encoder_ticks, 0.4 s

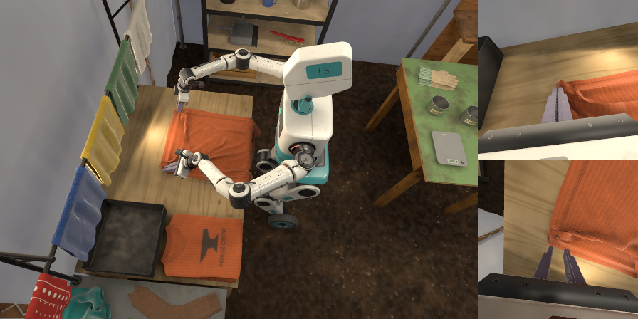R joints 89 17 -82 56 76 -84 27, 667 -143 883, 26 1 -96, -19 98 -4, 28. L joints 98 39 -119 93 -135 42 78, 675 209 832, 72 -6 -69, -7 -100 1, 3. Torso joints 281. Base. Camera 330 866 2304, -1 -46 -89, -99 -9 6
3062,2244,1114,2682,2913,1098,2357,28,3166,2493,690,3101,517,2526,2940,3,281,0,0,2048

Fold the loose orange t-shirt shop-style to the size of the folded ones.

3065,2251,1101,2679,2939,1102,2186,31,3164,2491,690,3099,514,2526,2942,0,282,0,0,2048
